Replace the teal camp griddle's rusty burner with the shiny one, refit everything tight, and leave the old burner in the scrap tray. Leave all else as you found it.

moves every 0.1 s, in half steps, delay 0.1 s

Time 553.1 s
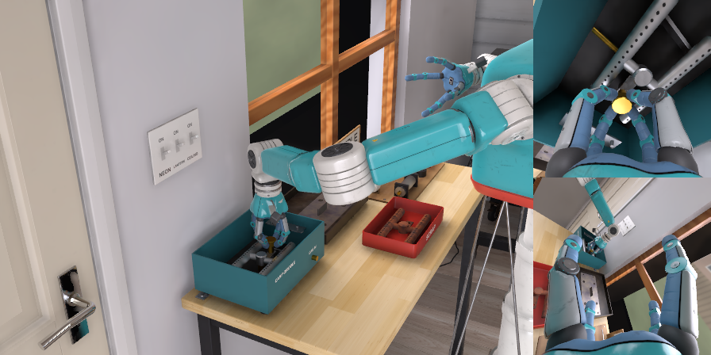C525 R595618630412506453453491588126t500427623i572500623m500572623r428500623e692664673 L495689565500600500425500434021t500517622i517500622m500483622r483500622e529617504

L501494498500620500500
L500494500500620500500t500473480i461500467m500539466r538500467
L500494500500620500500t500470476i459500461m500541460r541500461
L500494500500620500500i458500461m500542460
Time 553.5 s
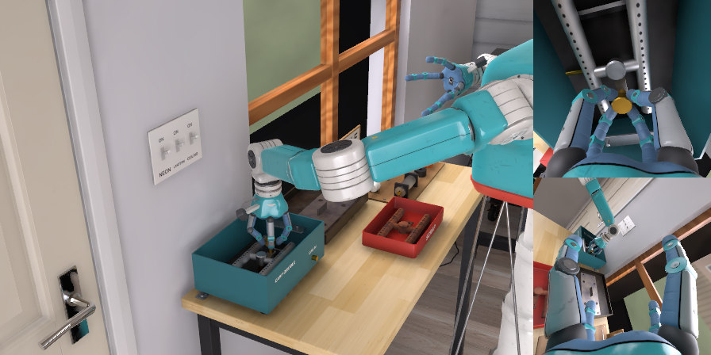C525 R595618630412506453453491588126t500427623i572500623m500572623r428500623e692664673 L495689565500600500402500518021t500517621i517500622m500483622r483500622e529616504

L500494500500620500500t500469476i458500460m500542459r542500460
L501494498503620500500t500469475i458500458m500543457r542500458
L500494500503620500500t500468473i457500455m500543454r543500455
L500494500500620500500
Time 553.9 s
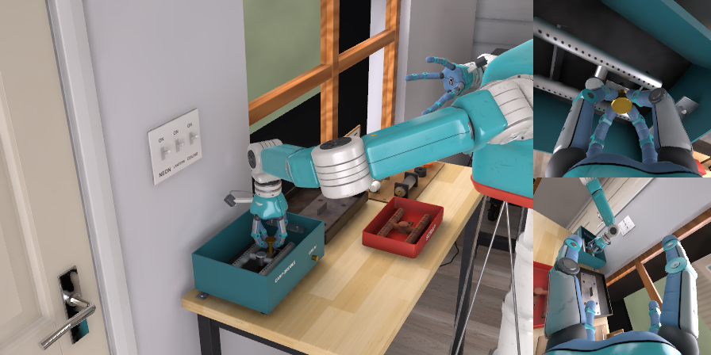C525 R595618630412506453453491588126t500427623i572500623m500572623r428500623e692664673 L495689565500600500453500588020t500517621i517500622m500483622r483500622e529614504

L500494500500620500500i457500456
L500494500502620501500
L500494500502620501500
L500494500500620500500
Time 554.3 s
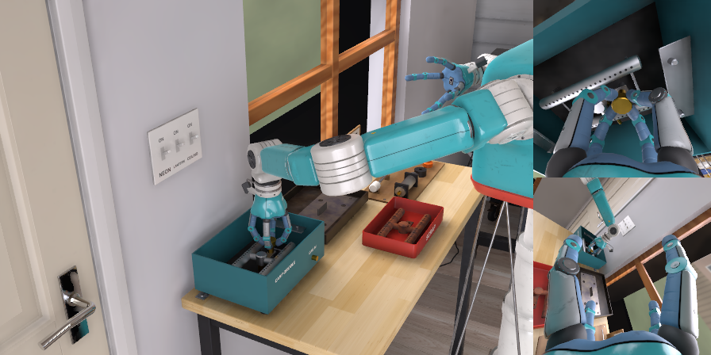C525 R595618630412506453453491588126t500427623i572500623m500572623r428500623e692664673 L495689565500600500539500592020t500517621i517500622m500483622r483500622e528613504

L500494500500620500500
L500494500501620498500
L500494500501620498500
L500494500500620500500
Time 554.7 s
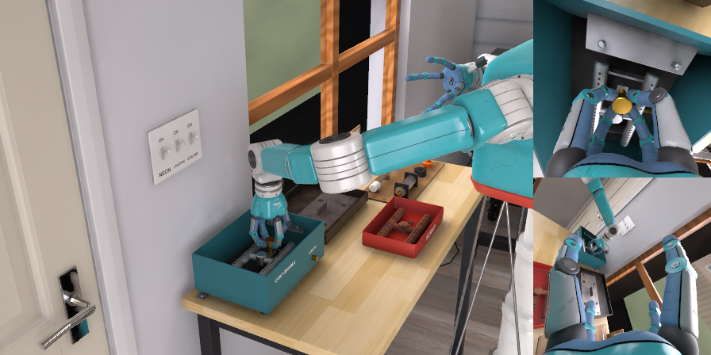C525 R595618630412506453453491588126t500427623i572500623m500572623r428500623e692664673 L495689565500600500596500527020t500517621i517500622m500483622r483500622e528613505

L500494500500620500500
L500494500500620500500t500481489i472500482m500528482r528500482
L500494500502620501500t500501500i499500500m500501500r501500500
L500494500500594500500t500501500i501500500m500499500r499500500
